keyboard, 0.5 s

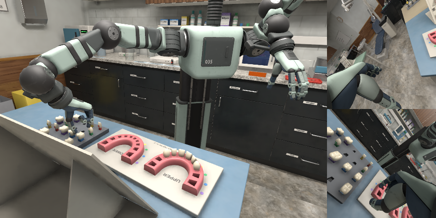R -254 294 533, 0 100 0, 57 0 82, 21, tips 13 16 104, 13 62 105, 5 37 62, -8 34 55. L 354 165 541, 0 100 0, -20 0 98, 81, tips 13 10 103, 18 -89 104, 3 -89 105, -11 -90 102. Base. Camera 395, 1 39 92, 100 -2 0

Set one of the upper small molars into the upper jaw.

R> a51 f20 w13 q5 x1
